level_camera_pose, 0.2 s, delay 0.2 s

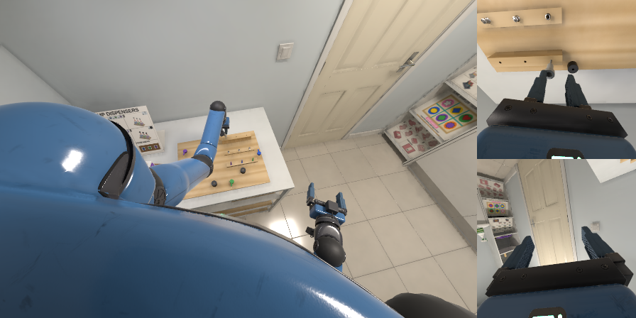R 331 594 184, 35 34 87, -93 0 37, 94. L -99 775 622, 0 98 18, -100 -1 3, 38. Base. Camera 908, 0 88 48, 100 0 0
R583648296535534587407500537094 L475694406500598518400499503038 B500500500

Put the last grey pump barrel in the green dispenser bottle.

L479694407501598518400500505038
